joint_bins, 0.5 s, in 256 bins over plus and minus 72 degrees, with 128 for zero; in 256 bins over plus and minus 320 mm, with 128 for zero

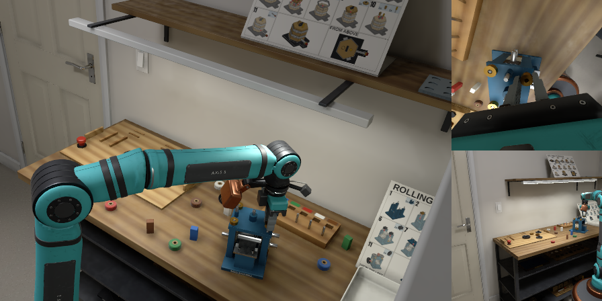R joints 27 2 94 0 84 -166, 608 -283 179, 0 0 -100, -66 -75 0, 24. Base. Camera -253 -735 1014, 68 51 -53, 64 -77 9

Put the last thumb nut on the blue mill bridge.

128 128 129 128 127 128 0 128 128 128
